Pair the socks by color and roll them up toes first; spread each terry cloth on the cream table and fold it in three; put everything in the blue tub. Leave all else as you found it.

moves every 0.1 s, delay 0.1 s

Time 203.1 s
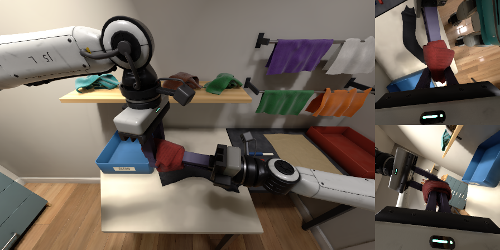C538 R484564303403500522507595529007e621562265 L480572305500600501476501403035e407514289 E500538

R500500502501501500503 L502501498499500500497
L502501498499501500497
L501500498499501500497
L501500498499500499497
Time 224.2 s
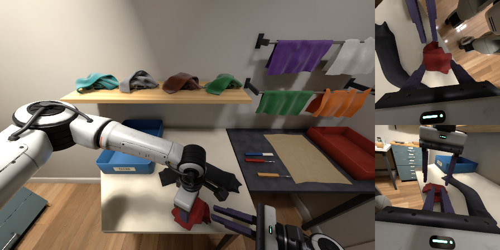C538 R521623289414531541543500590017e628574212 L503630295500600499456499410085e432539301 E500538

L500524500500500500534
L500523500
L500519500
L500514500
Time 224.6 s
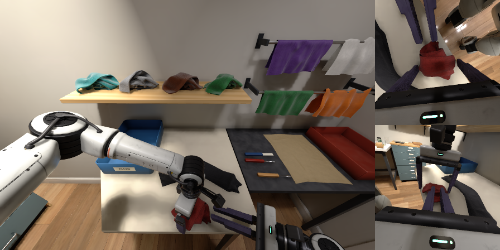C538 R521623289414531541543500590017e628574212 L503641295500600499456499410128e433545301 E500538

L500507500
L500502500
hold
hold
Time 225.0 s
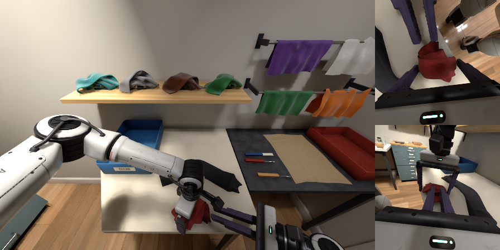C538 R521623289414531541543500590017e628574212 L503643296500600500456500410128e433547301 E500538

hold
hold
L500501500500500501497
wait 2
L499500499499500500497
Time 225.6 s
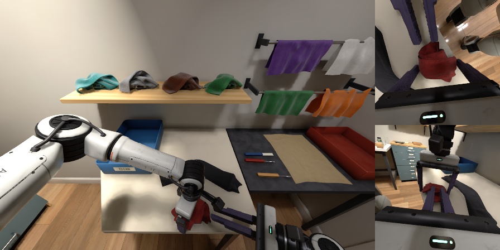C538 R521623289414531541543500590017e628574212 L503643296500600501456500410125e434547301 E500538

hold
L500501499499500500497
hold
L500500499499500500497
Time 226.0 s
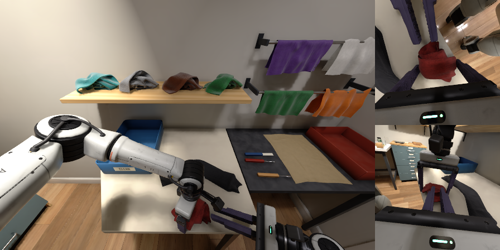C538 R521623289414531541543500590017e628574212 L503643296500600500456500410119e434547301 E500538

hold
L499501500499500500497
hold
L500501500500500501497
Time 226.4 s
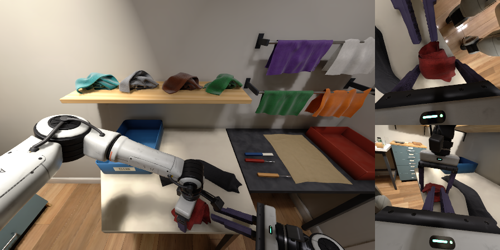C538 R521623289414531541543500590017e628574212 L503643296500600500456500410113e433547301 E500538

hold
L500501499500500500497
hold
L499501500499500500497
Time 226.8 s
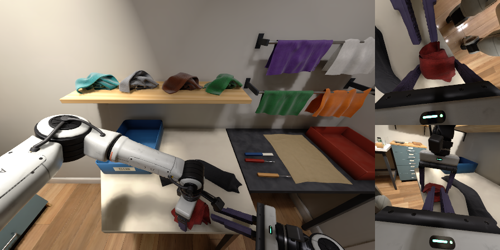C538 R521623289414531541543500590017e628574212 L503643296500600500456500410108e434547301 E500538

hold
L500500500499500501497
hold
L500501500500500500497
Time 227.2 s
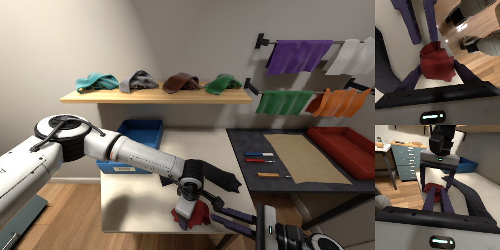C538 R521623289414531541543500590017e628574212 L503643296499600500456499410102e434547301 E500538

hold
L500501499500500500497
hold
L500501499499500500497
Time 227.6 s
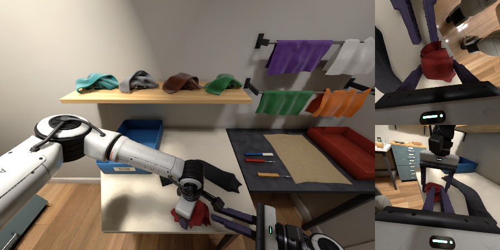C538 R521623289414531541543500590017e628574212 L503643296500600500456500410096e434547301 E500538

hold
L499501500499500500497
hold
L500501500500500500497
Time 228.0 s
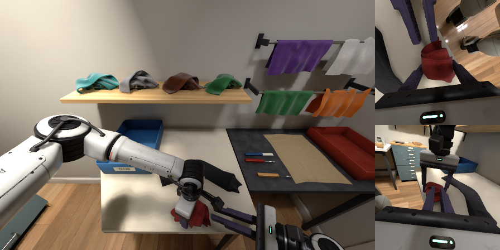C538 R521623289414531541543500590017e628574212 L503643296500600500456500410090e433547301 E500538

hold
L500501500499500501497
hold
L500501500500500500497
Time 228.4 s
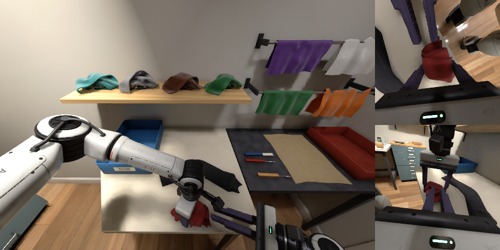C538 R521623289414531541543500590017e628574212 L503643296500600500456500410084e434547301 E500538

hold
L499501499499500500497
hold
L500501500500500500497
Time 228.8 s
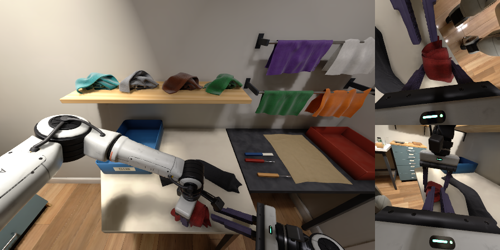C538 R521623289414531541543500590017e628574212 L503643296500600500456500410079e433547301 E500538

hold
L500501500499500500497
hold
L500501500500500500497
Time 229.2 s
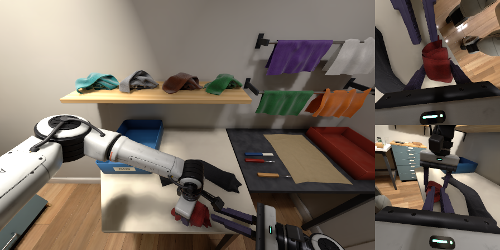C538 R521623289414531541543500590017e628574212 L503643296500600500456500410073e433547301 E500538

hold
L499501499499500501497
hold
L500501500500500500497
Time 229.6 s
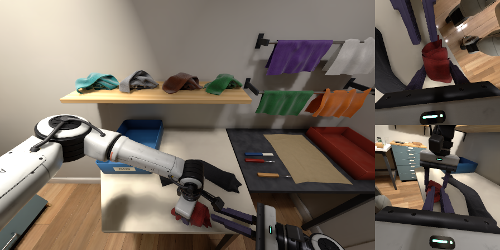C538 R521623289414531541543500590017e628574212 L503643295499600500456499410067e434547301 E500538

hold
L500501500500500500497
hold
L500501500499500500497
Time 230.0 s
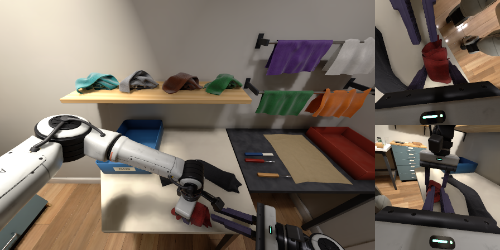C538 R521623289414531541543500590017e628574212 L503643296500600500456500410061e434547301 E500538

hold
L500501500500500500497
hold
L500501500499500500497
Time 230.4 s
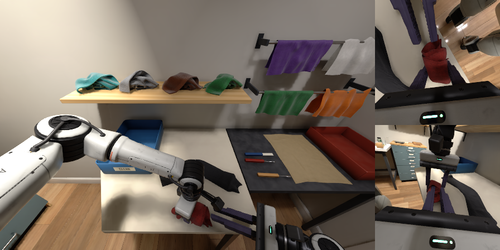C538 R521623289414531541543500590017e628574212 L503643296500600500456500410056e434547301 E500538

hold
L500501500500500500497
hold
L499501499500500500497
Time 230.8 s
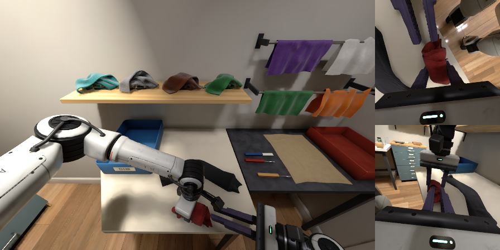C538 R521623289414531541543500590017e628574212 L503643296500600500456500410050e433547301 E500538

hold
L500501500499500500497
hold
L500501500500500501497
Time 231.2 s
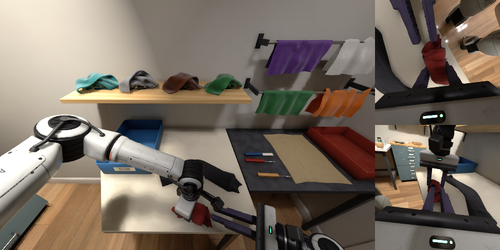C538 R521623289414531541543500590017e628574212 L503643295500600500456500410045e433547301 E500538

hold
L500501500500500500497
hold
L500501500500500500497
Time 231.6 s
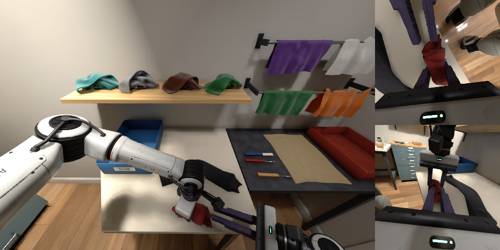C538 R521623289414531541543500590017e628574212 L503643295500600500456500410040e434547301 E500538

L500499500
L499495501499499500497
L499489503
L498483504
